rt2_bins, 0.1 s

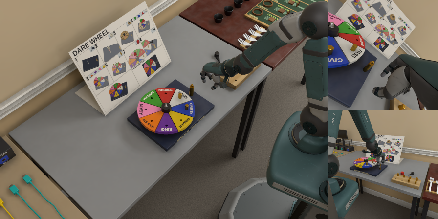R 483 -129 93, 8 -2 -100, 94 -33 9, 20, tips 15 22 124, 15 71 125, 6 43 73. Base. Camera 158 861 1224, 29 -55 -78, -88 -47 -1

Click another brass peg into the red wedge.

0 124 108 126 127 128 117 202 128 128 128 128 128 128 128 128 128 128 128 128
